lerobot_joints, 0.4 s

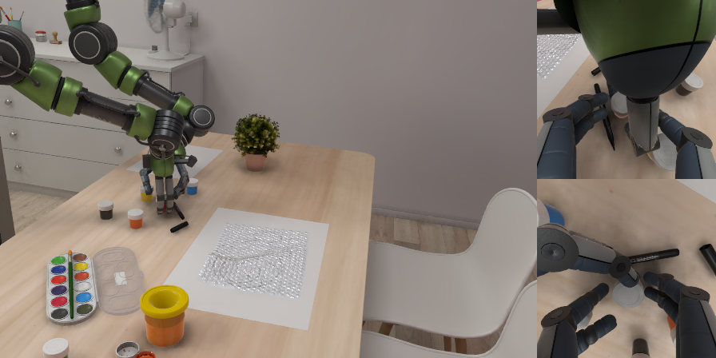R joints -31 18 50 47 -75 74, 423 92 23, -4 7 -100, 54 -84 -8, 47, tips 0 -33 145, 12 31 147, -12 32 147. L joints 11 8 54 41 -109 -21, 417 107 48, 17 -76 -62, -97 -22 1, 50, tips 0 34 146, 12 -33 147, -12 -33 147. Torso joints 746. Camera 909 -950 569, -19 91 -38, 97 23 6
{"right_j1.pos": -31.5, "right_j2.pos": 18.1, "right_j3.pos": 50.2, "right_j4.pos": 46.5, "right_j5.pos": -75.4, "right_j6.pos": 73.5, "right_grip.pos": 37, "right_thumb_x.pos": 0.0, "right_thumb_y.pos": -32.7, "right_thumb_z.pos": 145.2, "right_index_x.pos": 11.5, "right_index_y.pos": 31.4, "right_index_z.pos": 146.6, "right_middle_x.pos": -11.5, "right_middle_y.pos": 31.6, "right_middle_z.pos": 146.9, "left_j1.pos": 11.1, "left_j2.pos": 7.8, "left_j3.pos": 54.4, "left_j4.pos": 41.0, "left_j5.pos": -109.4, "left_j6.pos": -21.3, "left_grip.pos": 40, "left_thumb_x.pos": 0.0, "left_thumb_y.pos": 34.3, "left_thumb_z.pos": 145.7, "left_index_x.pos": 11.5, "left_index_y.pos": -32.8, "left_index_z.pos": 147.0, "left_middle_x.pos": -11.5, "left_middle_y.pos": -33.3, "left_middle_z.pos": 147.0, "t1.pos": 745.8}

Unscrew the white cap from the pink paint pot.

{"right_j1.pos": -31.5, "right_j2.pos": 17.9, "right_j3.pos": 50.5, "right_j4.pos": 46.5, "right_j5.pos": -75.6, "right_j6.pos": 73.7, "right_grip.pos": 37, "right_thumb_x.pos": 0.0, "right_thumb_y.pos": -32.8, "right_thumb_z.pos": 145.2, "right_index_x.pos": 11.5, "right_index_y.pos": 31.5, "right_index_z.pos": 146.5, "right_middle_x.pos": -11.5, "right_middle_y.pos": 31.7, "right_middle_z.pos": 146.9, "left_j1.pos": 7.4, "left_j2.pos": 16.1, "left_j3.pos": 40.9, "left_j4.pos": 35.5, "left_j5.pos": -108.3, "left_j6.pos": -28.7, "left_grip.pos": 40, "left_thumb_x.pos": 0.0, "left_thumb_y.pos": 34.3, "left_thumb_z.pos": 145.7, "left_index_x.pos": 11.5, "left_index_y.pos": -33.5, "left_index_z.pos": 146.8, "left_middle_x.pos": -11.5, "left_middle_y.pos": -33.5, "left_middle_z.pos": 147.0, "t1.pos": 745.8}
